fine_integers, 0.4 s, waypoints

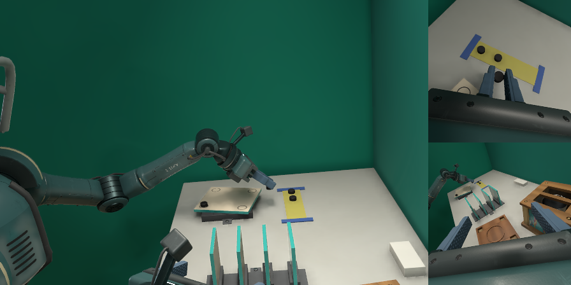R 435 -337 232, 63 72 -29, 74 -67 -5, 110. L 695 339 67, 75 -1 -67, 0 -100 2, 18. Base. Camera 358 -950 625, 15 94 -31, 98 -19 -11
43522,-33714,23198,-20010,-8433,-14568,11000,69489,33899,6699,28514,153,12744,1807,0,0,0

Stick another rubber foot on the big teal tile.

43528,-33714,23193,-20018,-8431,-14569,11000,60554,42062,6778,29432,4028,12569,6,-5,4,-1
